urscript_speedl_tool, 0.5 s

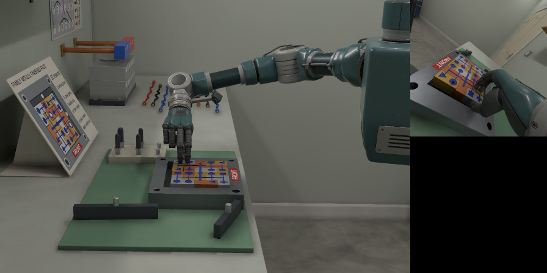R -46 460 1341, 1 95 -32, 0 -32 -95, 32, tips 15 23 125, 24 70 125, 6 71 126, -10 40 64, -21 39 58. Base. Camera 1382, 1 29 96, 100 -2 0

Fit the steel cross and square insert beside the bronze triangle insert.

speedl(in_tool([0.029, 0.011, -0.030, 0.00, 0.00, 0.00]), a=5)
rq_move(170)
set_thumb([0.000, 0.000, 0.000])
set_index([0.000, 0.000, 0.000])
set_middle([0.000, 0.000, 0.000])
set_ring([0.000, 0.001, 0.002])
set_little([0.000, 0.000, 0.000])
set_base([0.000, 0.000, 0.000])
